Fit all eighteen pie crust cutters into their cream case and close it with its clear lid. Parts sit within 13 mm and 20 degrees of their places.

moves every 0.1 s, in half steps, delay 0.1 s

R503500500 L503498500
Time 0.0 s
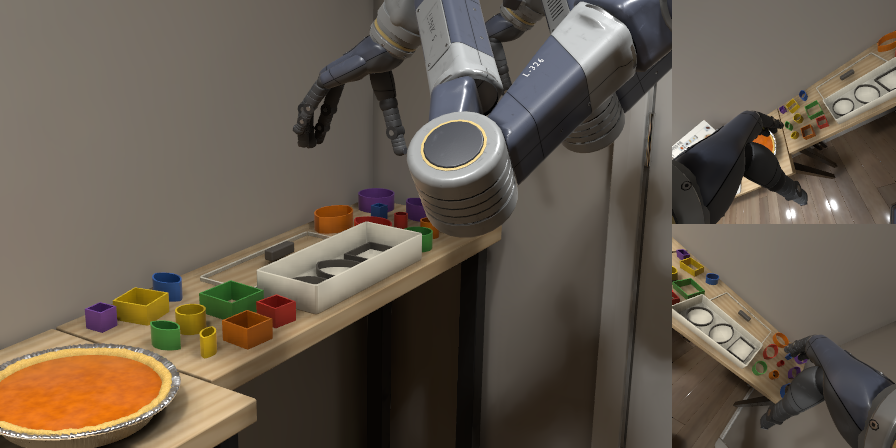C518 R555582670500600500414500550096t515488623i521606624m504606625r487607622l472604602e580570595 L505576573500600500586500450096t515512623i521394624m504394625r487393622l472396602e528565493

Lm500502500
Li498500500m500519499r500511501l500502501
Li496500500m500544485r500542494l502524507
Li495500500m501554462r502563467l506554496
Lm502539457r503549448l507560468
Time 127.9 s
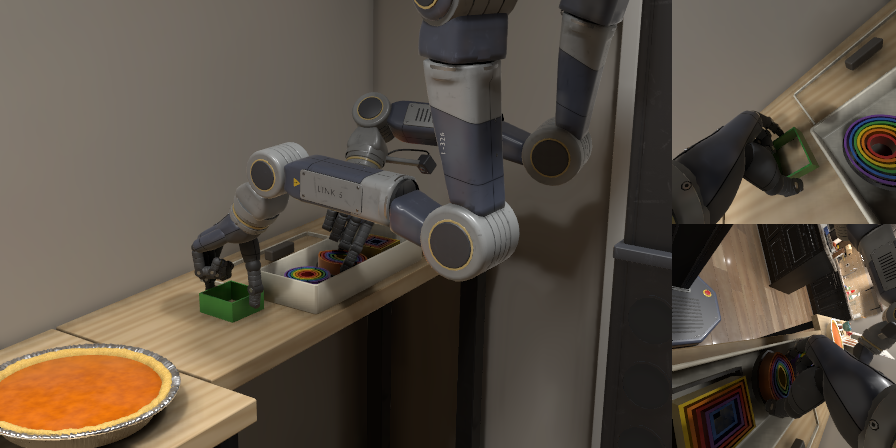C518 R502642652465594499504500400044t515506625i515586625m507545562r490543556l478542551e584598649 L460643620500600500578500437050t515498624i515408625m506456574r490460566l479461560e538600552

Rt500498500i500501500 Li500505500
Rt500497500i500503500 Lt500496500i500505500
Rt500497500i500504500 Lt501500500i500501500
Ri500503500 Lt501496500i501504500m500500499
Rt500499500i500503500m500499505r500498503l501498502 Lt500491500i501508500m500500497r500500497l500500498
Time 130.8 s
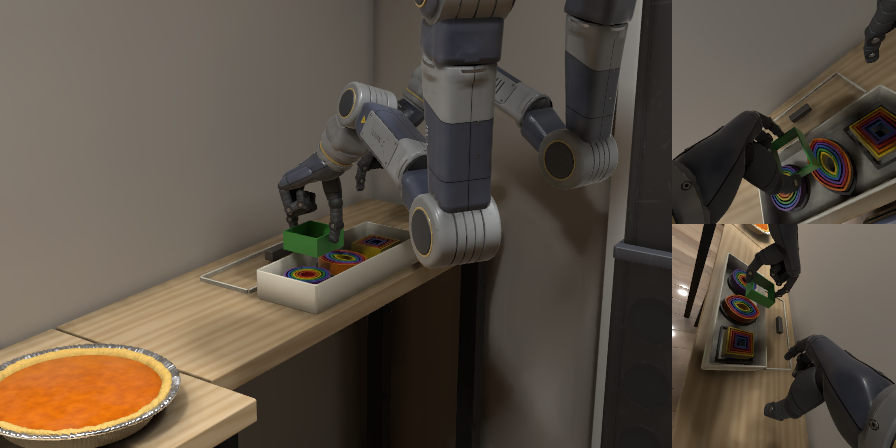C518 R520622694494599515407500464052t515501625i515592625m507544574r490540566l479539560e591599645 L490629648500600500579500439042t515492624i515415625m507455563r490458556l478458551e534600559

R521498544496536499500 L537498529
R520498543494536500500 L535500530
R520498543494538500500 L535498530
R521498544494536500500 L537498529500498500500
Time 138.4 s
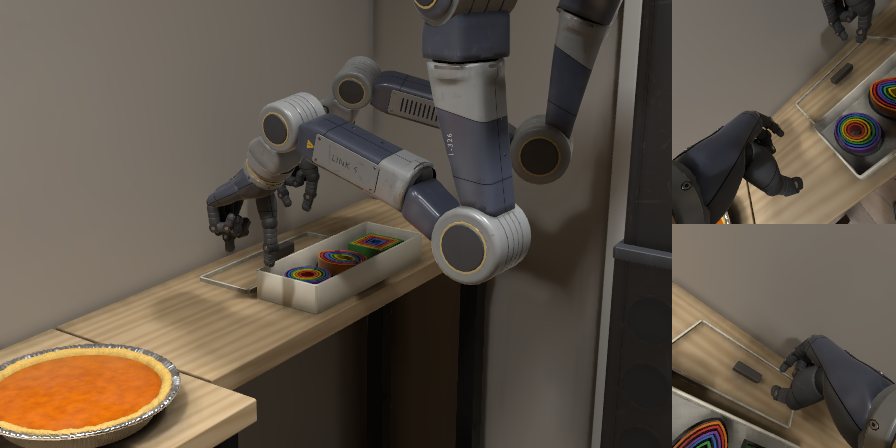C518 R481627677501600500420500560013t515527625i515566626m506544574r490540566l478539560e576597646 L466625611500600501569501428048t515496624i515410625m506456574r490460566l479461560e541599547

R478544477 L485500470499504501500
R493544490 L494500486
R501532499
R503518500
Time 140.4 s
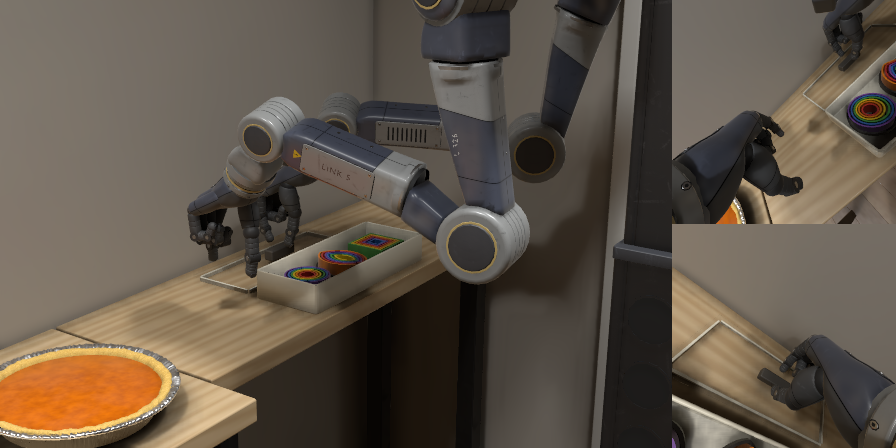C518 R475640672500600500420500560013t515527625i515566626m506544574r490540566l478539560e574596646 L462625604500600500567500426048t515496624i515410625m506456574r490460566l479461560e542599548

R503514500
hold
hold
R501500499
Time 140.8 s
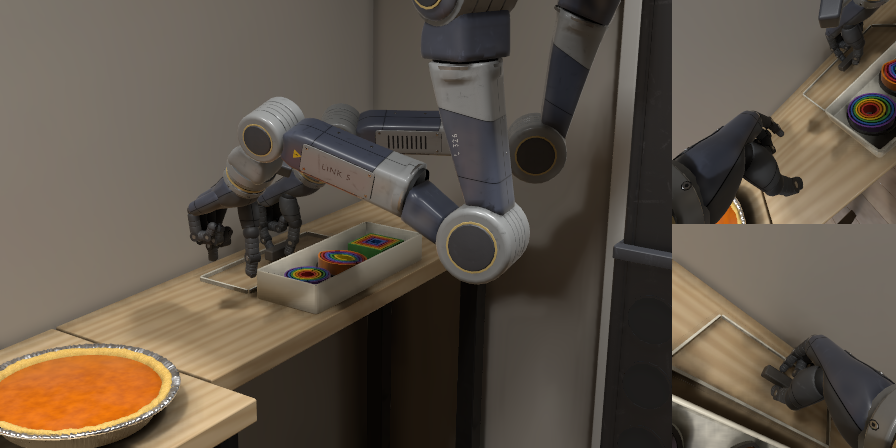C518 R475644672500600500420500560013t515527625i515566626m506544574r490540566l478539560e575596646 L462625604500600500567500426048t515496624i515410625m506456574r490460566l479461560e542599548

hold
Rt500506500i500496500
Rt500507500i500495500
R503498500t500507500i500494500
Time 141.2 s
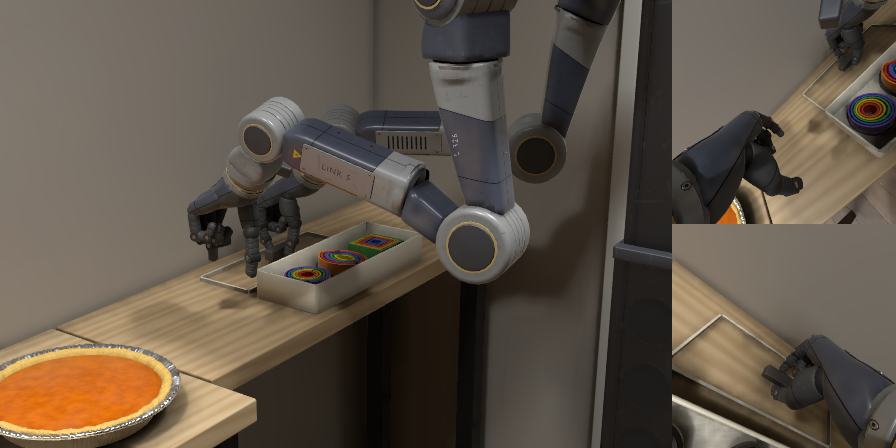C518 R475644672500600500420500560011t515528625i515565626m506544574r490540566l478539560e575596646 L462625604500600500567500426048t515496624i515410625m506456574r490460566l479461560e542599548

Rt500501499i501494500
Rt500505499i501496499r500500499l500500499
Rt500509497i501492497m500500498r500501498l500500498
Rt501515496i501489496m500500497r500500497l501500497
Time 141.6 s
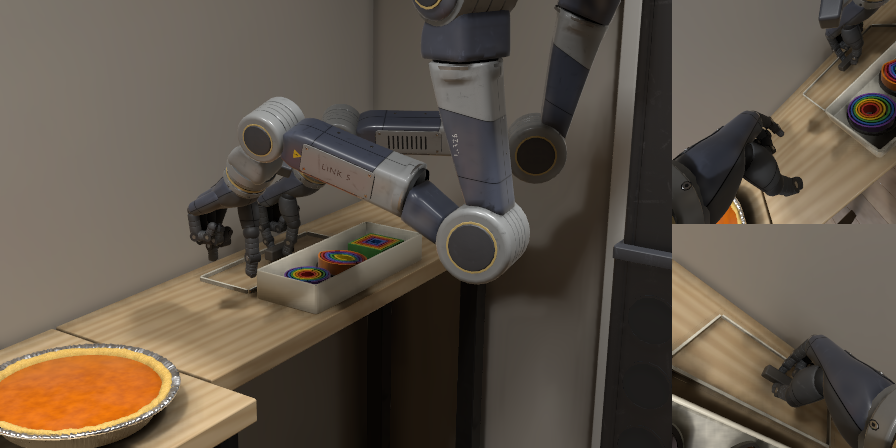C518 R475644672500600500420500560006t515531625i516561626m506544574r490540566l478539559e575596646 L462625604500600500567500426048t515496624i515410625m506456574r490460566l479461560e542599548

Rm500500497r500500497l501501497
R501496499t501513496i502489496m500500497r500500497
R501478499m500500497r500500497l501501498
R501454499m500500497r500500497l500500498
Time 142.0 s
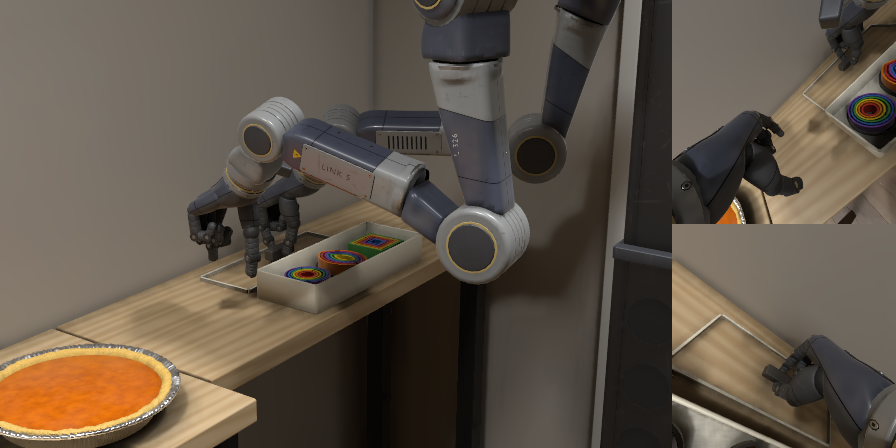C518 R476644672500600500420500560005t515533625i516561626m507544570r490540562l479540556e575596646 L462625604500600500567500426048t515496624i515410625m506456574r490460566l479461560e542599548

R501434499
R504426499i502488496m500500497r500500497l500500498
R517442489
R531468478m500500497r500501498l500501498
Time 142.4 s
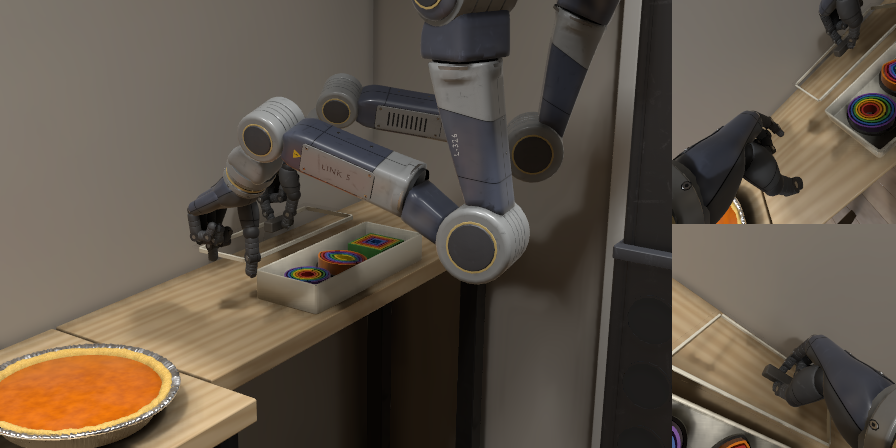C518 R476630672500600500420500560005t515533624i516561626m507544567r490540559l479540553e574596646 L462625604500600500567500426048t515496624i515410625m506456574r490460566l479461560e542599548

R550488462
R563494452m500500497r500501498l500501498 L503498500
R567498448
R567498448
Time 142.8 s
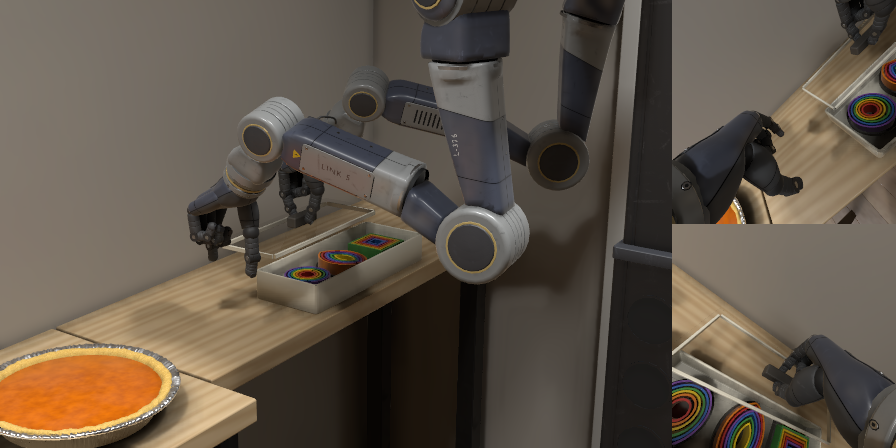C518 R487628663500600500420500560005t515533624i516561626m507544563r490541557l478541551e582598643 L462625604500600500567500426048t515496624i515410625m506456574r490460566l479461560e542599548

R560500452m500501500r499502499l500501500
R553500459
R538498471
R523498483
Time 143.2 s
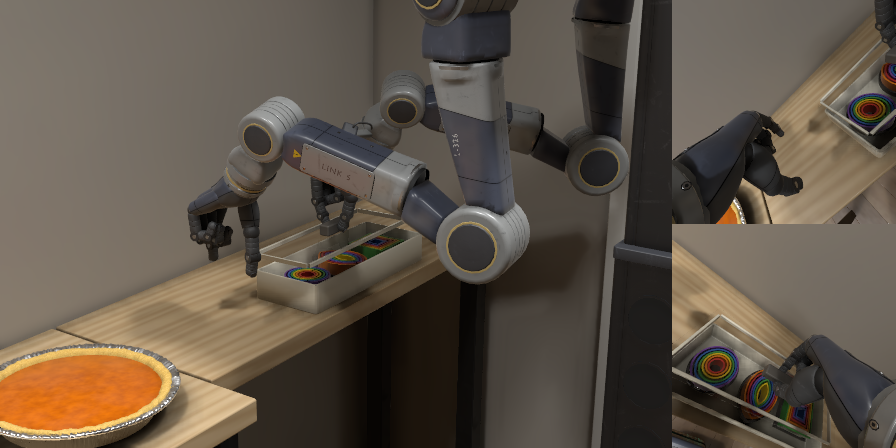C518 R499628654500600500420500560005t515533624i516561626m507545563r490543556l478542551e595600640 L462625604500600500567500426048t515496624i515410625m506456574r490460566l479461560e541599548

R511498492
hold
hold
hold
hold
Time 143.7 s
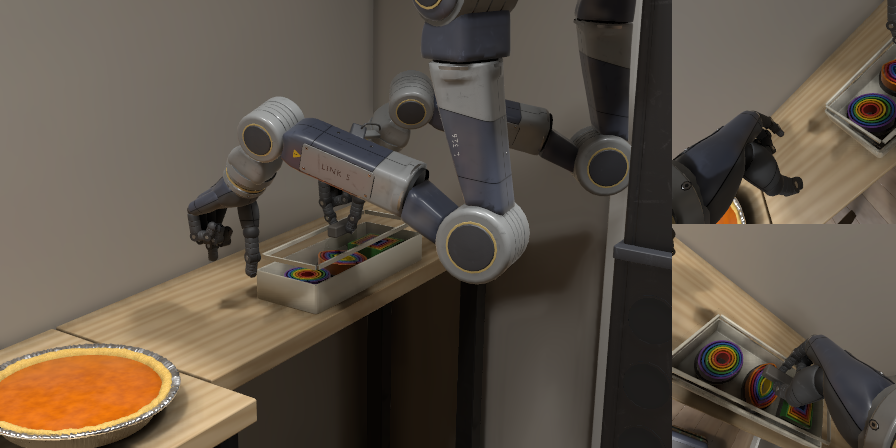C518 R501628652500600500420500560005t515533624i516561626m507545563r490543556l478542551e598600640 L462625604500600500567500426048t515496624i515410625m506456574r490460566l479461560e541599548

R501500499
hold
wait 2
R503502497496502499500
R504506496492504497500
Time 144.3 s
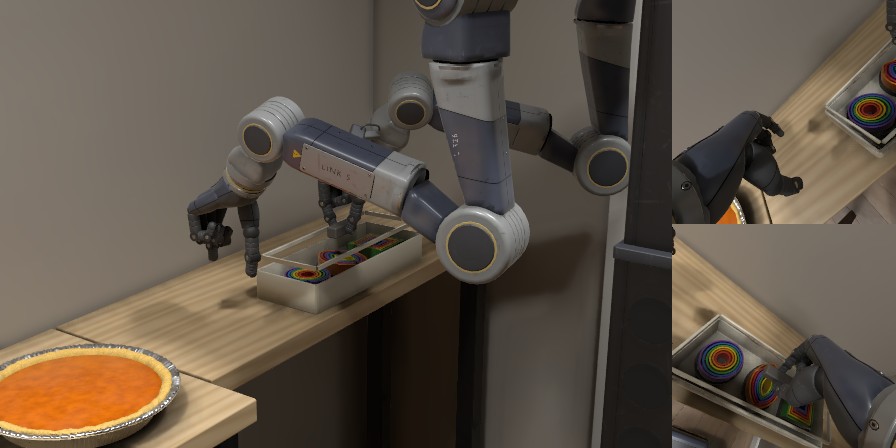C518 R501628652500600500420500560005t515533624i516561626m507545563r490543556l478542551e598600640 L462625604500600500567500426048t515496624i515410625m506456574r490460566l479461560e541599548

R504510496490504496500t502512496
R503510497493502496500
R503508500
R504506501499500499500
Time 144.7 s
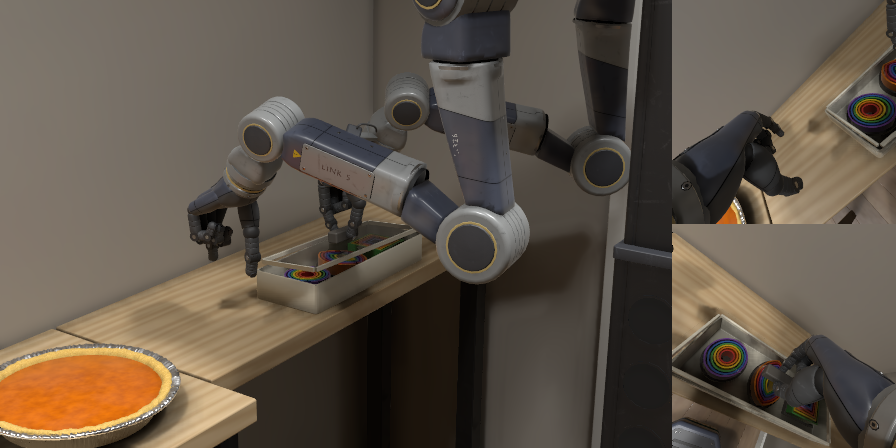C518 R502630651503600494421506561005t515533624i516561626m507545563r490543556l478542551e597600640 L462625604500600500567500426048t515496624i515410625m506456574r490460566l479461560e541599548

R506504503
R507502507
R506502506504500499500
R501504501
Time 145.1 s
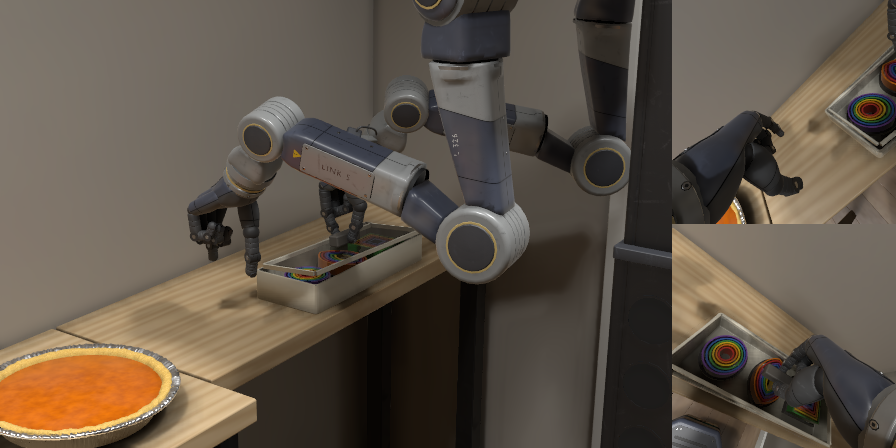C518 R502632652504600493421507561005t516533624i516561626m507545563r490543556l478542551e597600640 L462625604500600500567500426048t515496624i515410625m506456574r490460566l479461560e541599548

R499504501503500497500
R496500504503500500500
R497500503504500504500
R500502500504500507500
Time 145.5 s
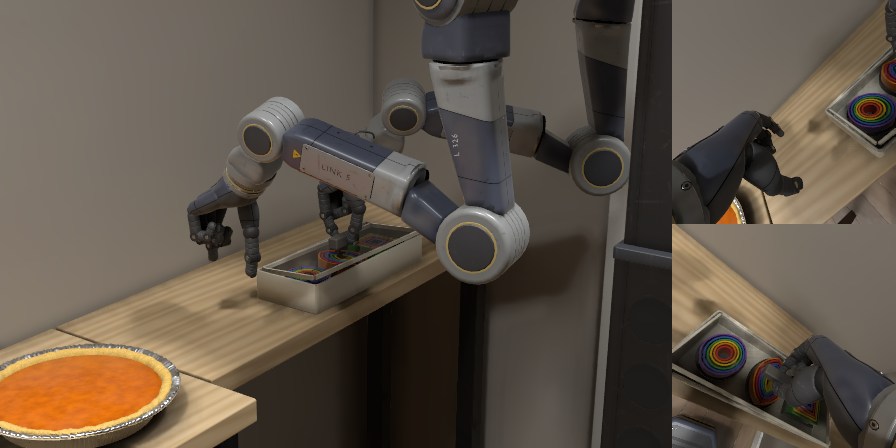C518 R502633653505600496421507561005t516533624i516561625m507545563r490543556l478542551e596600640 L462625604500600500567500426048t515496624i515410625m506456574r490460566l479461560e541599548

R504506496506500509500
R507506496506500509500
hold
R501498499501500501500
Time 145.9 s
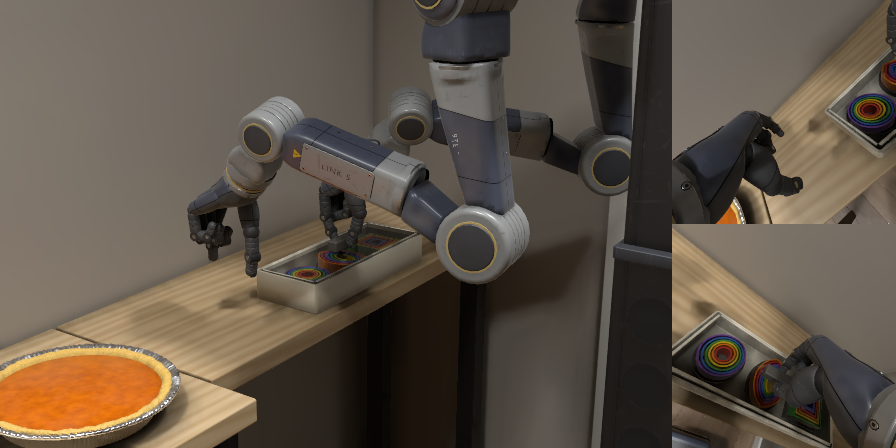C518 R502634653500600500421500561005t516533624i516561625m507545563r490543556l478542551e600600639 L462625604500600500567500426048t515496624i515410625m506456574r490460566l479461560e541599548

hold
hold
R501500499t501509498i501491497
Rt500503499i500497499
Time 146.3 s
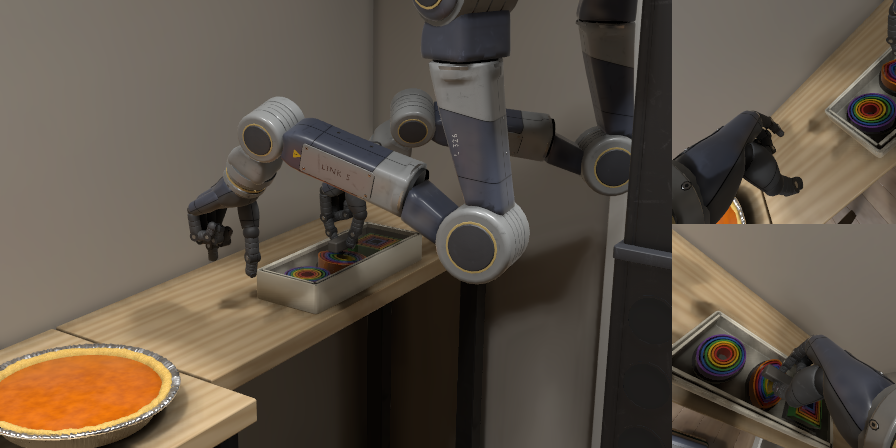C518 R502634653499600500421499561006t515533624i516561625m507545563r490543556l478542551e600600639 L462625604500600500567500426048t515496624i515410625m506456574r490460566l479461560e541599548

Rt500499500i500501500
Rt500498500i500502500
Rt500497500i500503500
hold
Rm500499502r500499501l500499501
Rt500499500m500499505r500499502l500500503
